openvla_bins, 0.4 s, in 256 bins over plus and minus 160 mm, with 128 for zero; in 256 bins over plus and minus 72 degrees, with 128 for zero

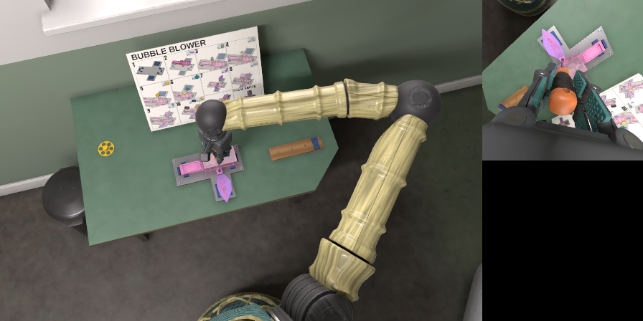R -71 -28 1283, 0 35 94, -79 -58 22, 30. Base. Camera 2141, 0 -35 -94

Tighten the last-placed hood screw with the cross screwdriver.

125 129 128 128 101 55 46 128 128 128
